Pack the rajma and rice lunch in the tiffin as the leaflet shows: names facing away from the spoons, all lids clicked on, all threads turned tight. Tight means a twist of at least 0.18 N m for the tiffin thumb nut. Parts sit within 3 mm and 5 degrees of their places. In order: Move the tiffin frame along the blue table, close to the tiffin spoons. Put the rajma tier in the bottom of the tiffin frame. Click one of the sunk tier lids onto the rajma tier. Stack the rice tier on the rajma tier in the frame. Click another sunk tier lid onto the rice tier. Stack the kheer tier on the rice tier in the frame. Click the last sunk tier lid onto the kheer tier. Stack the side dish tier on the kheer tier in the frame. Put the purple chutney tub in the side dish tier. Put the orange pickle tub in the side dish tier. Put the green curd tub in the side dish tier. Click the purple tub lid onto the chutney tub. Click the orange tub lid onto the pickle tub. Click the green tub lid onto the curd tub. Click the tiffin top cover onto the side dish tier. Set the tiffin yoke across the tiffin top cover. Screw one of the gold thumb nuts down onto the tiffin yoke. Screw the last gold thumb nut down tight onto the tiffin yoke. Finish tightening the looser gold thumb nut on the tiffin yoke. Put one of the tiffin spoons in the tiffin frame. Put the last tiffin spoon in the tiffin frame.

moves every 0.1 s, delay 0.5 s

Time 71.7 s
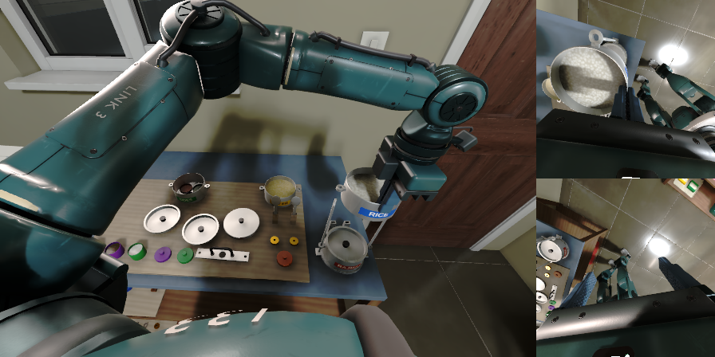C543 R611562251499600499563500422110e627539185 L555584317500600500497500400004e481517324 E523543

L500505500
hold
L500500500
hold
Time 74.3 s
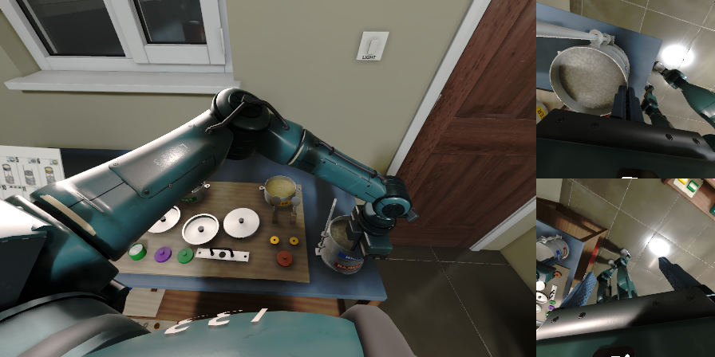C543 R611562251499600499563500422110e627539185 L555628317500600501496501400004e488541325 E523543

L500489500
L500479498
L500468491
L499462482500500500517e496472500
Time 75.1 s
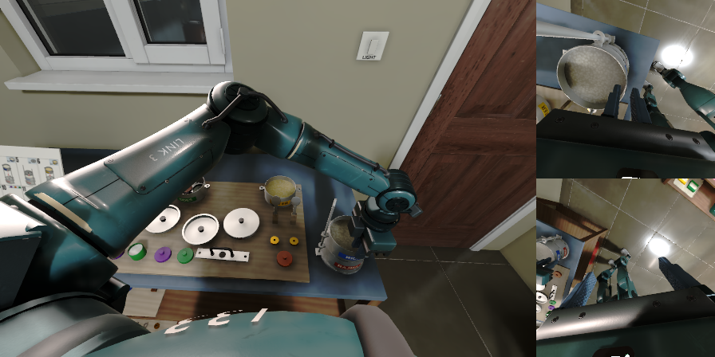C543 R611562251499600499563500422110e627539185 L555621316500600501497501400019e486537325 E523543

L455494514499482501500e460485512
L454499517500481501500e458487510
L454501518500480500500e455491509
L453501518500481500500e454494507
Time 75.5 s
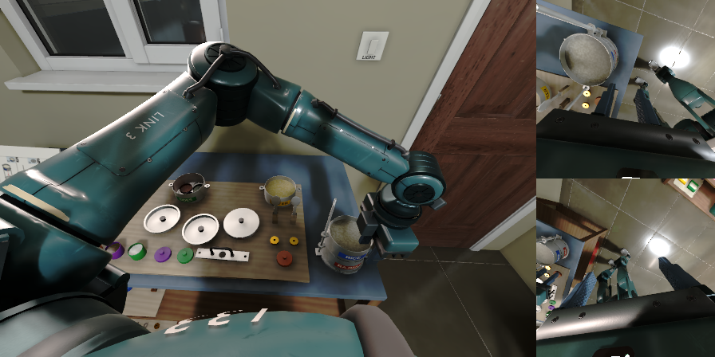C543 R611562251499600499563500422110e627539186 L549605307500600501505501400036e481525326 E523543

L454500519500481501500e454494504
L454500519500481501500e454496501
L454500518500481500500e453497498
L454500518500481500500e452498495
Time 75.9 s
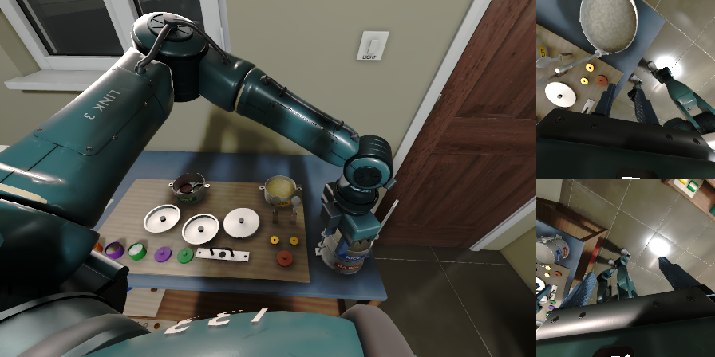C543 R611562251499600499563500422110e627539185 L530604313500600501532501405036e463519331 E523543

L454500518500481500500e453500492
L455500518500481501500e453502490
L455500518500481501500e451510488
L454500518500481501500e449516485
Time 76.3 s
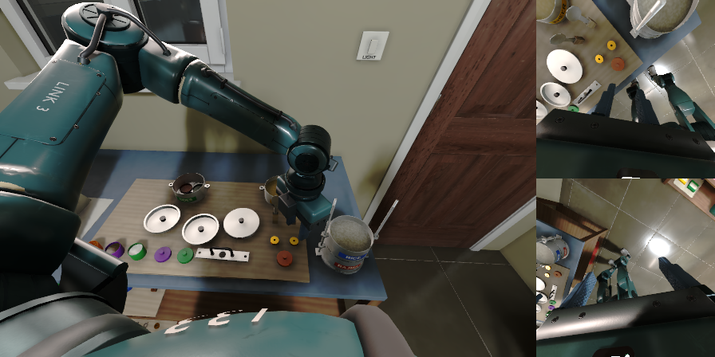C543 R611562251499600499563500422110e627539185 L511604321500600501557501418036e443517331 E523543

L454500517499481500500e450520481
L454500518500481500500e454522478
L454501518500481501500e459517476
L454500518500481501500
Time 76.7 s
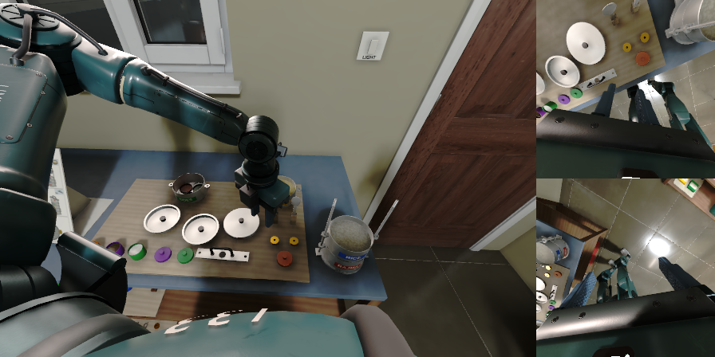C543 R611562251499600499563500422110e627539185 L491604329500600501578501437036e422519327 E523543

L454500518500481500500e465518472
L454500518500482500500
L453501518500481501500
L455500518500481501500
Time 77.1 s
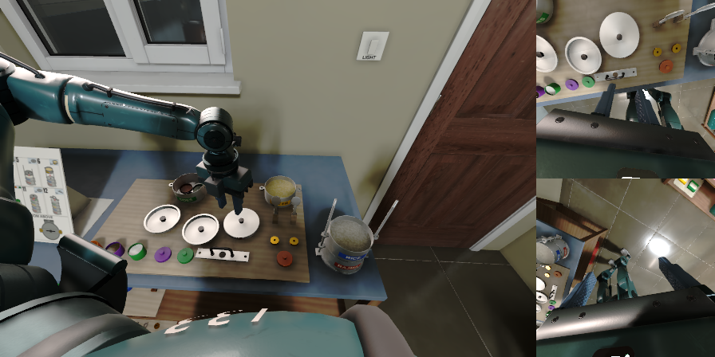C543 R611562251499600499563500422110e627540185 L472604336500600500592500461036e402528318 E523543

L455500518500481501500
L454500518501481500500
L454500518501481500500
L454500518500481500500
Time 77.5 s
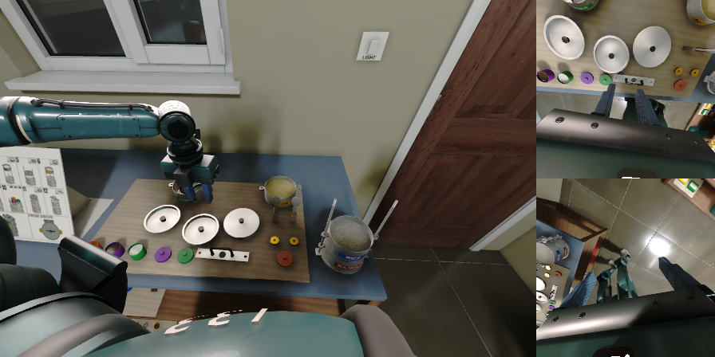C543 R611562251499600499563500422110e627540185 L452604344500600500599500488036e389534306 E523543

L455504518500481501500
L456511517500482501500
L463526514500485500500
L473539511500489500500
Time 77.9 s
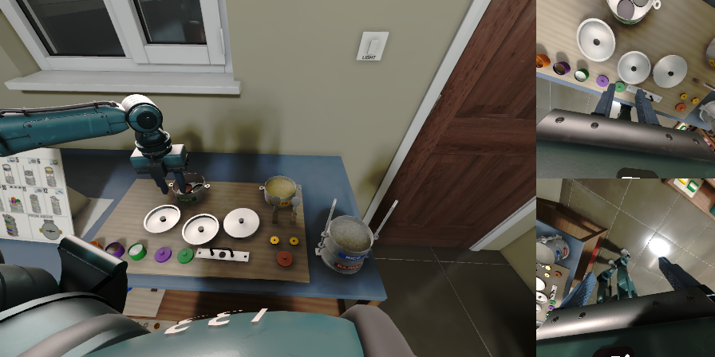C543 R611562251499600499563500422110e627540185 L433604352501600500599499517036e382539296 E523543

L485549506501494501500
L495552503
L499550501
L500545500
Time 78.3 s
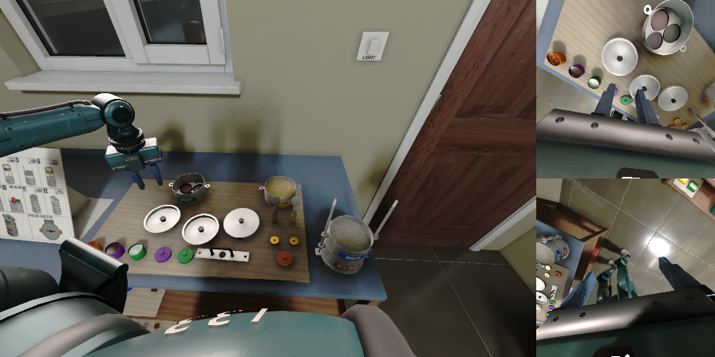C543 R611562251499600499563500422110e627540185 L415609359501600500591499541036e380540293 E523543

L500535500
L501523500
L501511500
L500504500
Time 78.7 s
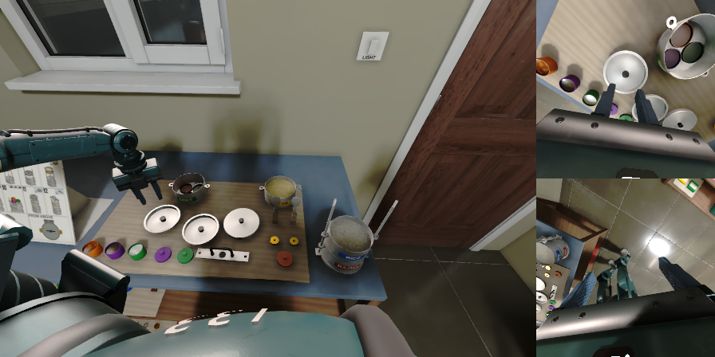C543 R611562251499600499563500422110e627540185 L411630361500600500589500546036e383541299 E523543

hold
hold
hold
hold
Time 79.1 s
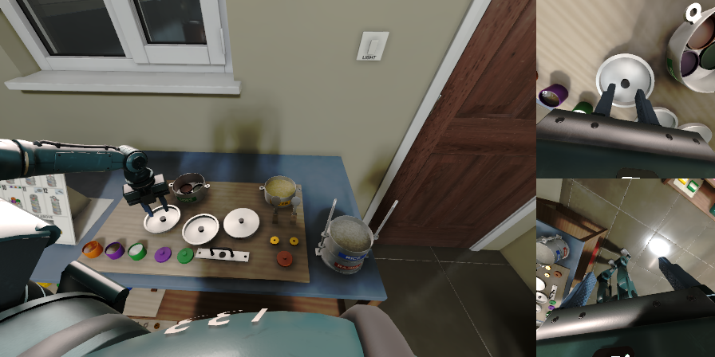C543 R611562251499600499563500422110e627540185 L411641360500600500589500546036e386543303 E523543

hold
L500506500
L500513499
L500516499
L500515500
L500513500
L500511500
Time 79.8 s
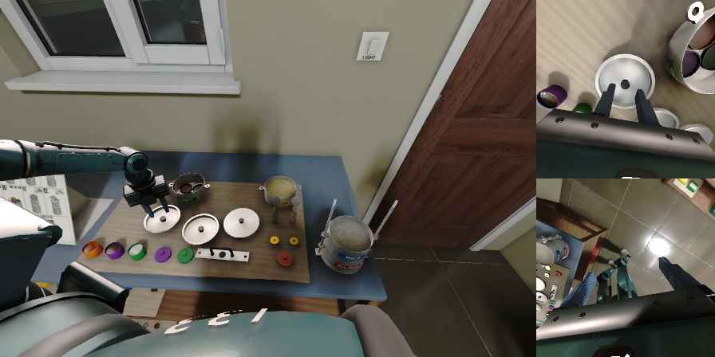C543 R611562251499600499563500422110e627540185 L411642361500600501589500546036e387543304 E523543

L500507500
hold
hold
L500499500500500500464
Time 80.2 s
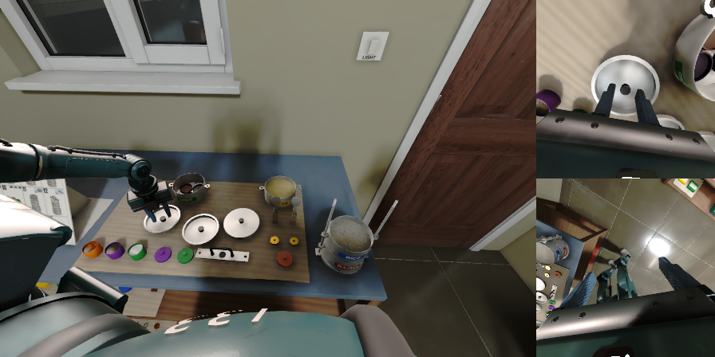C543 R611562251499600499563500422110e627540185 L411648360500600501589500546036e389545306 E523543

hold
L500500500
hold
hold
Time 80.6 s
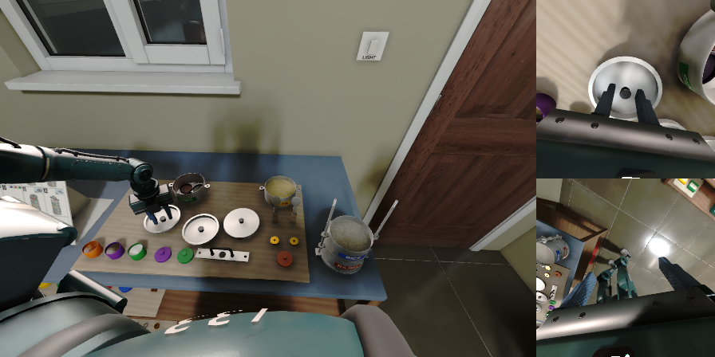C543 R611562251499600499563500422110e627540185 L411650360500600501589500546036e390546307 E523543

hold
hold
hold
L500490500
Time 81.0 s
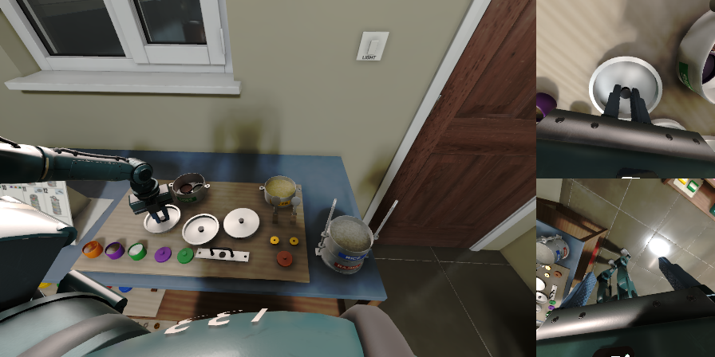C543 R611562251499600499563500422110e627540185 L411650360500600501589500546018e390546307 E523543

L500477500
L500464500
L500455500
L501449500
L501446500499500500500
L500445500
L500445500
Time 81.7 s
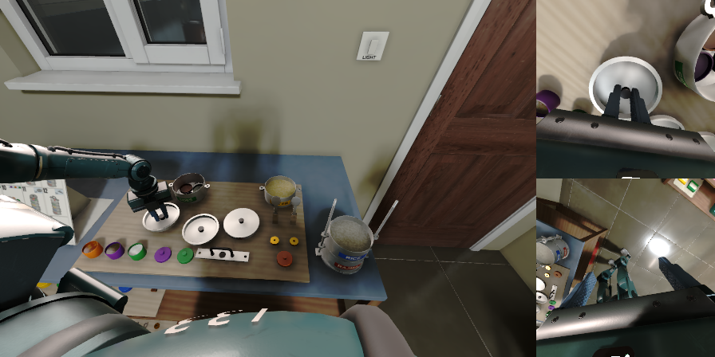C543 R611562251499600499563500422110e627540185 L411644360500600501589500546018e386543303 E523543

L500446500
L501445500
L502445499
L505447499
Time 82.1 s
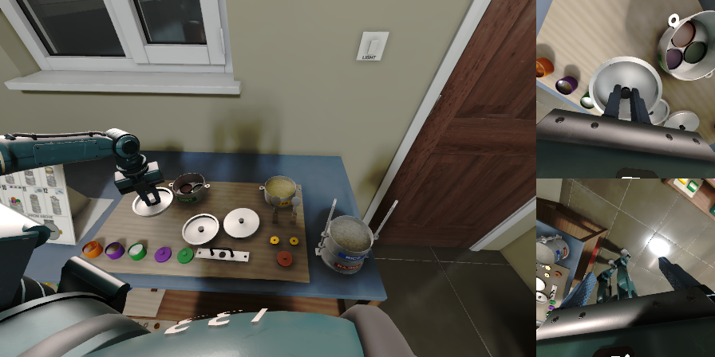C543 R611562251499600499563500422110e627540185 L411622360500600501589500546018e381541295 E523543

L518455497499502500500
L533465494499503500500
L545480492500504500500
L551492491500505500500
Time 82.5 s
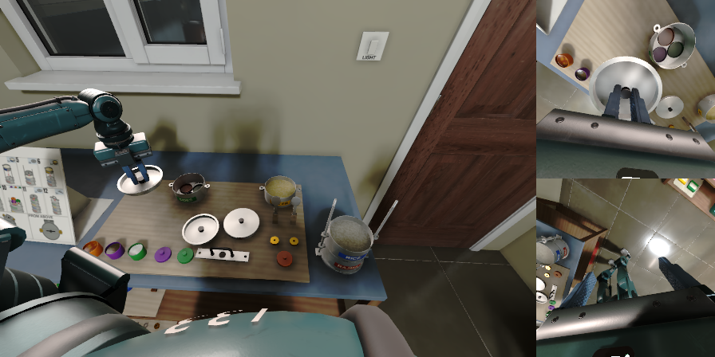C543 R611562251499600499563500422110e627540185 L411598360500600501589500546018e379540291 E523543

L554499490500506500500e514490520
L555500490500506499500e516488522
L554500489500505499500e520486524
L554500489499505499500e523489526
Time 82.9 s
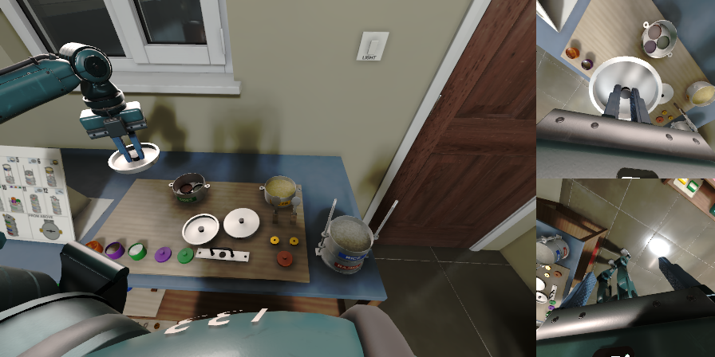C543 R611562251499600499563500422110e627540185 L421581358500600500590500543018e382538296 E523543

L554500490500506499500e525489526
L554501489500506500500
L554500489500506500500
L555500489500505499500
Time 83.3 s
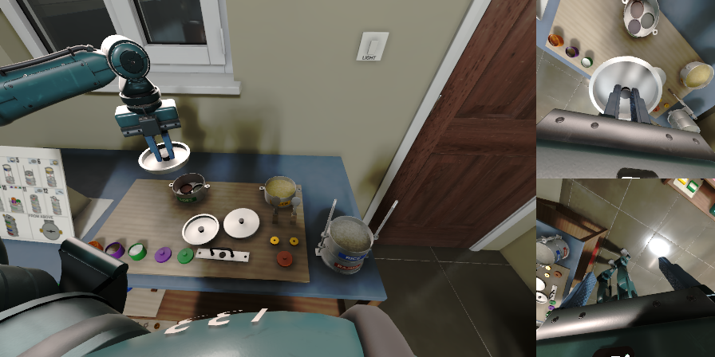C543 R611562251499600499563500422110e627540185 L443580354500600500593500536018e388533305 E523543

L555500490500505499500
L554500490500506500500e543489523
L554499490500506500500e545489520
L554499489500505499500e546492517
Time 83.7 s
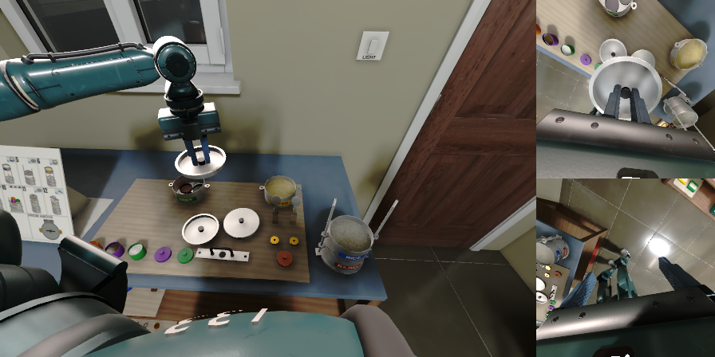C543 R611562251499600499563500422110e627539185 L466580349499600500596501528018e401528317 E523543

L554500489500505499500e546494514
L554500490500506499500
L554500490500506500500
L554500489500505500500
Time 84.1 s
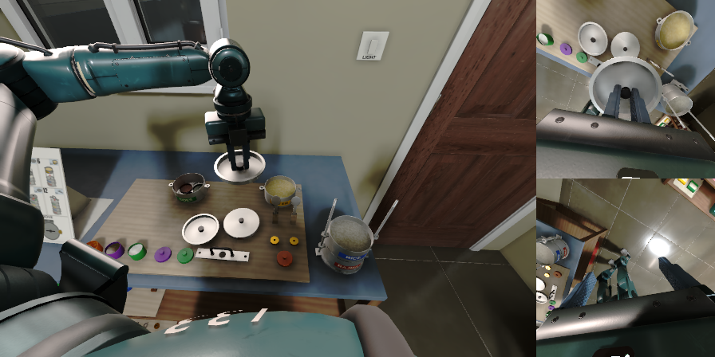C543 R611562251500600499563500422110e627539185 L489580345499600500598501520018e419524327 E523543

L554499489500505499500
L553500489500506499500e551499497
L553500490501506499500e552498493
L553501490501505500500
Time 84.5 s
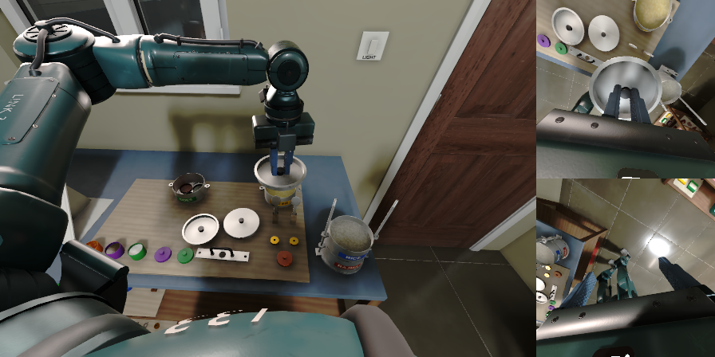C543 R611562251500600499563500422110e627539185 L512580340500600500599500512018e440522332 E523543

L550508490500505500500
L543518492500504499500
L526530496501503499500
L509538499
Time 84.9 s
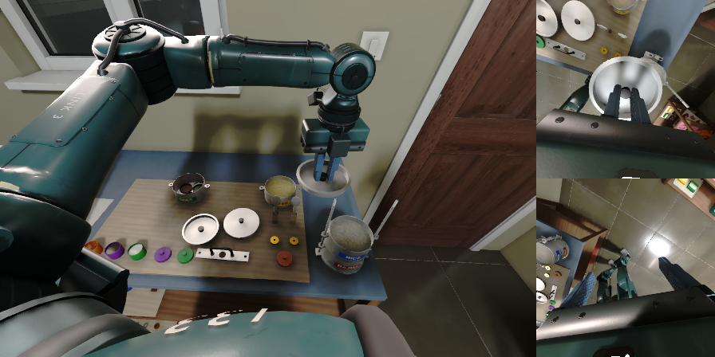C543 R611562251499600499563500422110e627539185 L535580335500600499600501504018e463522331 E523543

L500535501e500516502
L499525501e500509501
L499512500
hold
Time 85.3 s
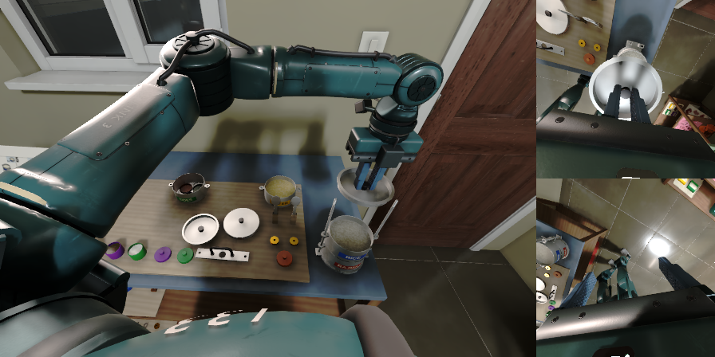C543 R611562251499600499563500422110e627539185 L555585331500600499600500498018e480528327 E523543

hold
hold
hold
hold
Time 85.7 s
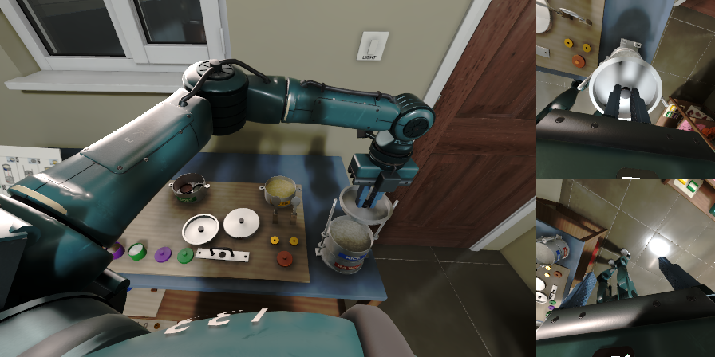C543 R611562251499600499563500422110e627540185 L556598331500600500600500497018e481533327 E523543

hold
L500510500
L500522500
L500535500
L500541501
L500542500
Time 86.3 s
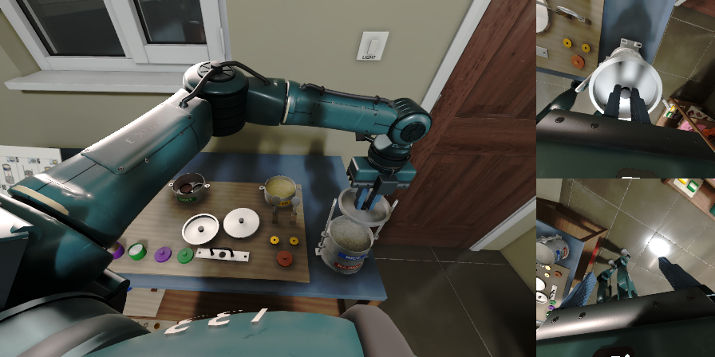C543 R611562251499600499563500422110e627539185 L556598331500600500600500497018e481533328 E523543

L500537500e505517497
L500528500
L500519500
L500513500
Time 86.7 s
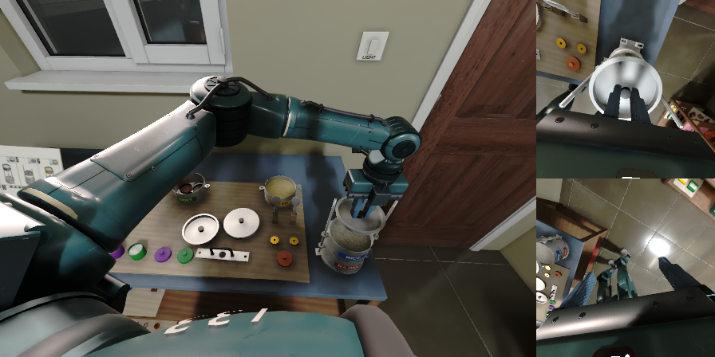C543 R611562251499600499563500422110e627539185 L556611331500600500600500497018e482540327 E523543

L500510500
L500510500
L500510500
L500511500
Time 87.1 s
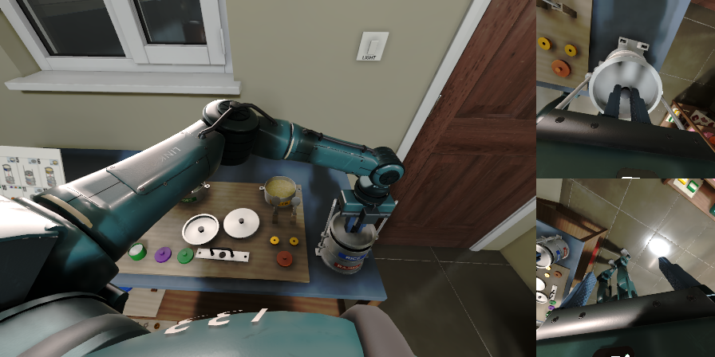C543 R611562251499600499563500422110e627540185 L556624331500600500600500497018e484547326 E523543

L500514500
L500514501
hold
hold
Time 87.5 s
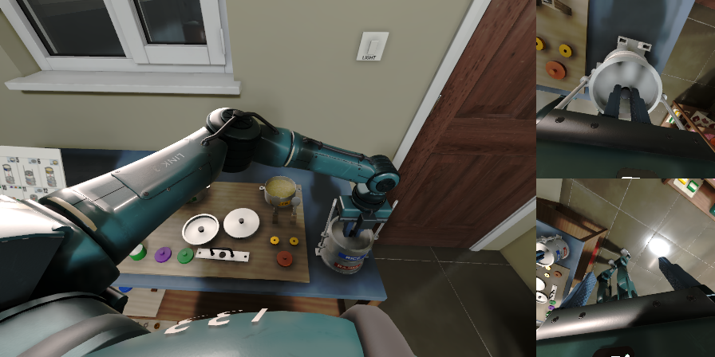C543 R611562251499600499563500422110e627540186 L556627332500600500600500497018e485549326 E523543

L499513500
hold
hold
L500508501
L500503501500500500512
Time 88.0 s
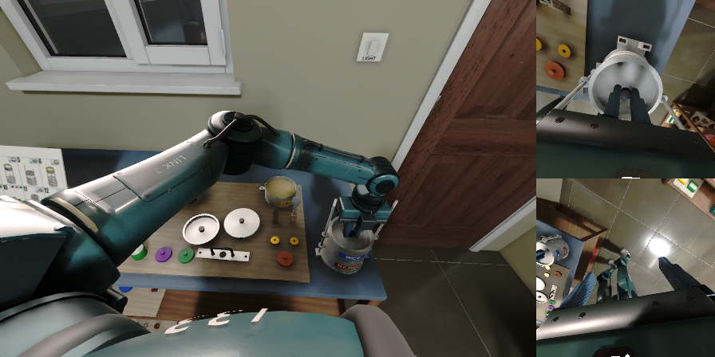C543 R612562252499600499563500422110e627540186 L556628332500600500600500497018e485550326 E523543

L500501500
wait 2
L498500500
L498490500
L499478501
L501463501e495477504
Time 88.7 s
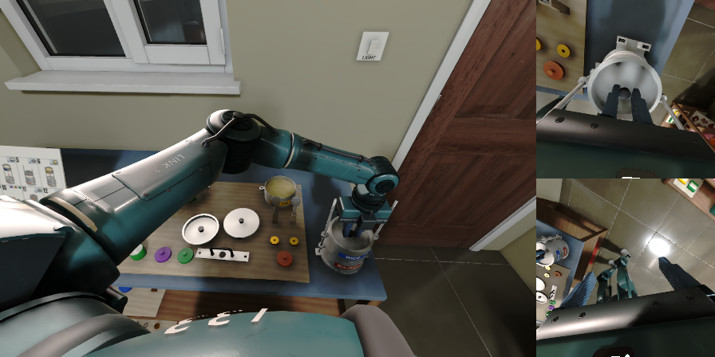C543 R611562251499600499563500422110e627540185 L556628331501600500600499497029e484549326 E523543

L501454500499500500500e496472504
L500447499e494471503
L499445500e493472502
L497446503500502500500e494472501
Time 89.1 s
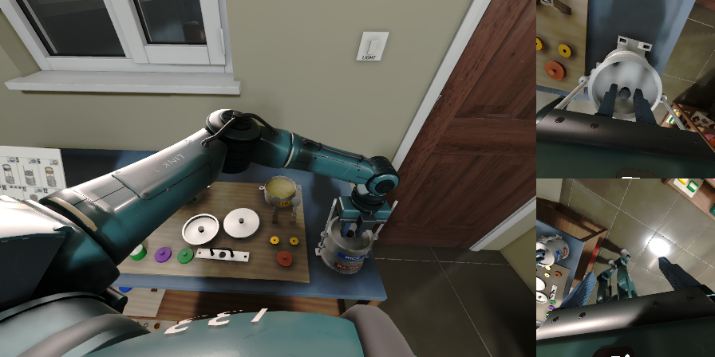C543 R611562251499600499563500422110e627540185 L556625331500600500600500497030e483547326 E523543

L494451506500506500500e491475501
L486467513500511500500e486485504
L480484520500516500500e481492506
L477496522500519501500
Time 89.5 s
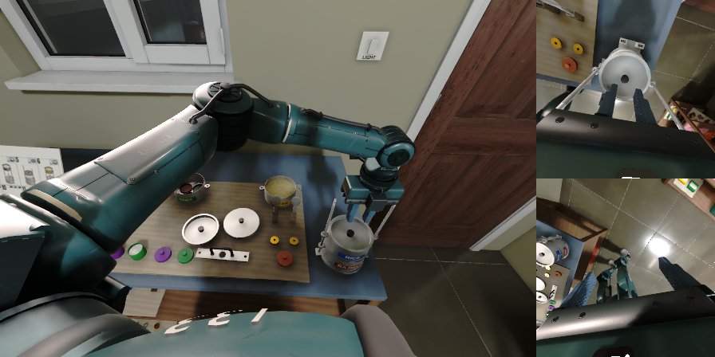C543 R611562251499600499563500422110e627539185 L556605331501600500600499497030e481535328 E523543

L477501522500520501500
L478504522500520500500
L478506521500519500500
L478508521500519500500
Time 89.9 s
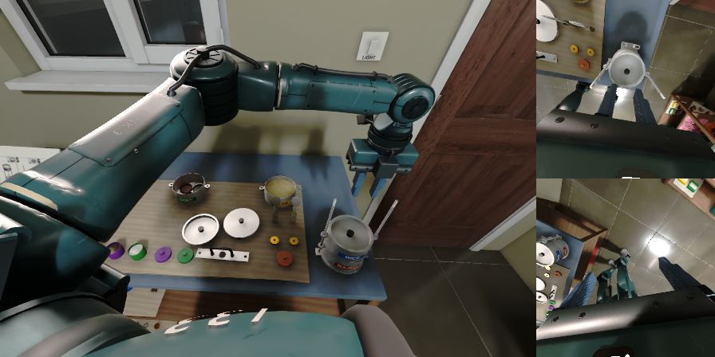C543 R611562251499600499563500422110e627540186 L551588336501600500599499485030e475527330 E523543

L479509520500519500500
L480511519500520500500
L481513518500520501500
L481515518500519501500
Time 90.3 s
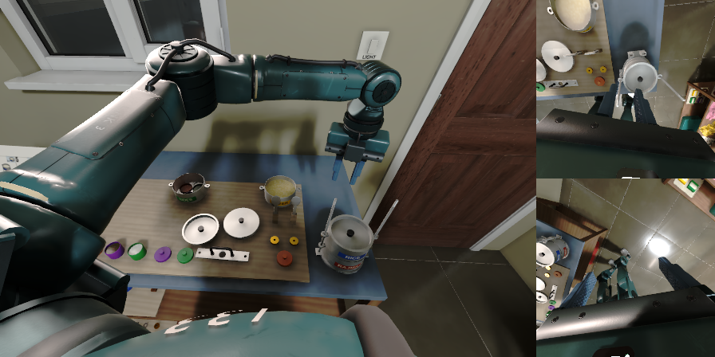C543 R611562251499600499563500422110e627539185 L542588345501600500591499458030e466529332 E523543

L482517518500519500500e488506502
L482520517500519500500
L483521517501519500500
L484523516500520500500
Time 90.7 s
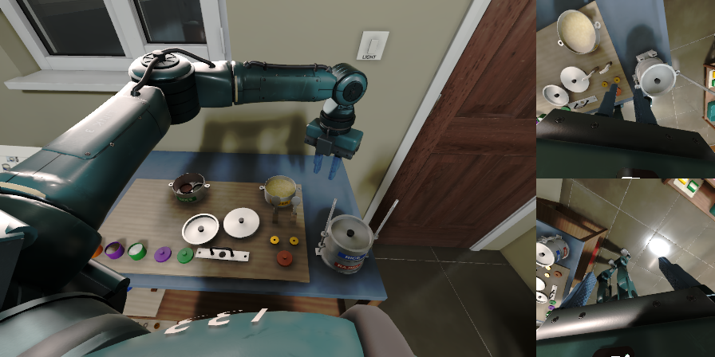C543 R611562251499600499563500422110e627539185 L533592353501600500575499434030e459533334 E523543

L484523516500520500500
L484523516500519500500
L484524515501519500500
L484527515500519500500
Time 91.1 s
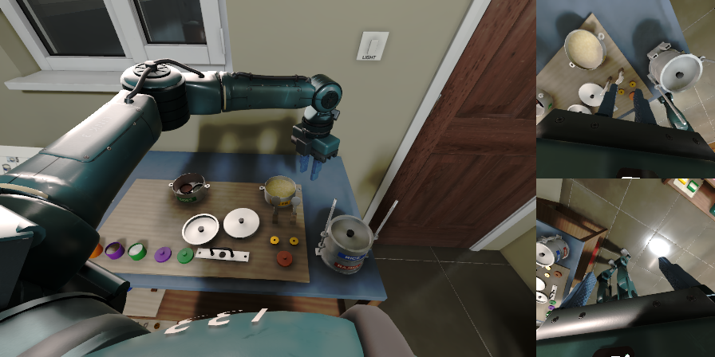C543 R611562251499600499563500422110e627540185 L525600361500600499553500415030e455537335 E523543

L484531515500519500500
L485535514500517500500
L488538511501514500500e501517498
L493532507501509500500e504513498
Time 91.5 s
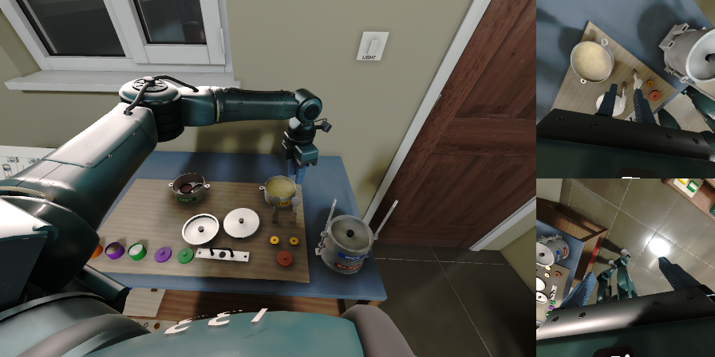C543 R611562251499600499563500422110e627540185 L519610367500600499527499404030e452542335 E523543

L497524503
L499512501500501500500
hold
hold
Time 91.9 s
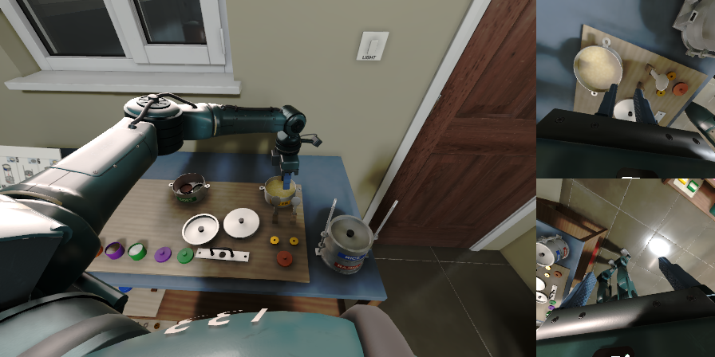C543 R611562251499600499563500422110e627540185 L512623373500600499501499400030e451550334 E523543

hold
L500500500
hold
hold
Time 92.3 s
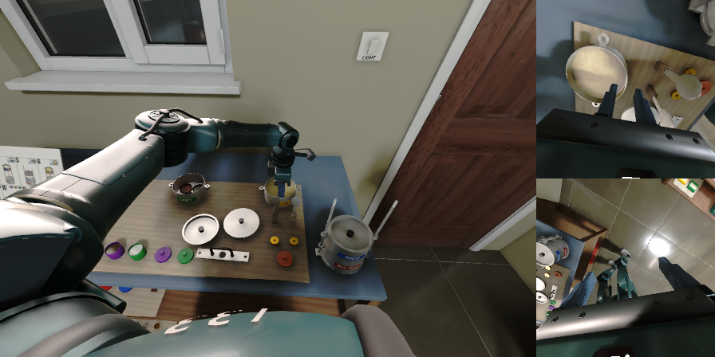C543 R611562251499600499563500422110e627540185 L511632375500600500495500400030e452553334 E523543

L500508502
L499516504500501500500
L499519503
L499518501
L500514497
L500510495
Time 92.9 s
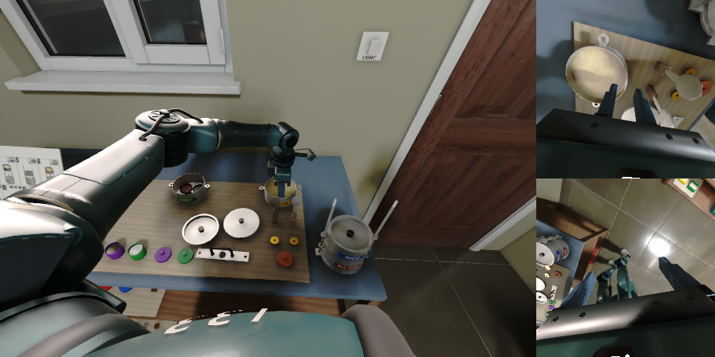C543 R611562251499600499563500422110e627540185 L511633375500600500495500400030e453554334 E523543

L500505496
hold
hold
L500500500500500500471
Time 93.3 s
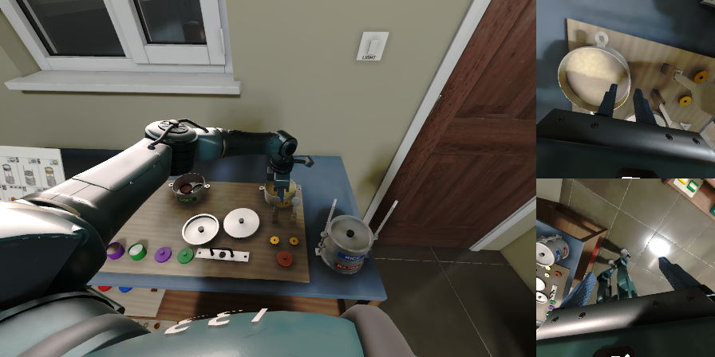C543 R611562251499600499563500422110e627540185 L511640375500600500495500400030e455558332 E523543

hold
hold
hold
hold
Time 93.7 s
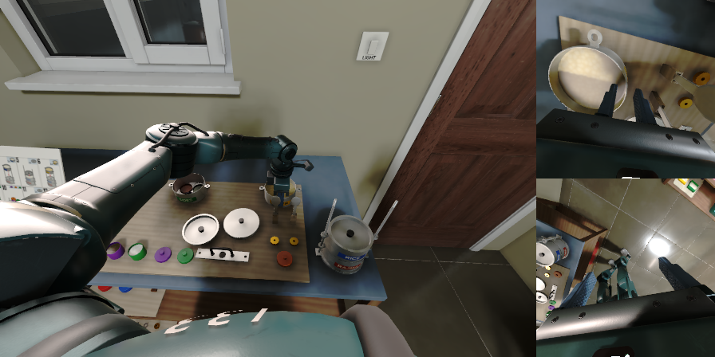C543 R611562251499600499563500422110e627540185 L511642374500600500495500400030e454559332 E523543

L500500500
hold
hold
L500490500
